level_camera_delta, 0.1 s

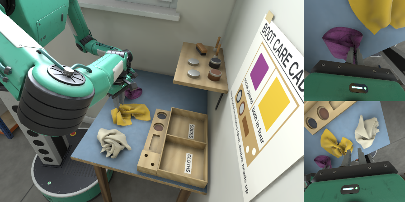R -106 536 576, -1 100 -1, -55 -1 -84, 22. L -116 672 858, 0 100 1, -82 0 -57, 7. Base. Camera 731, 5 66 75, 100 -7 0

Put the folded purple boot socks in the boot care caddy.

R500500500 L504497495500495500497
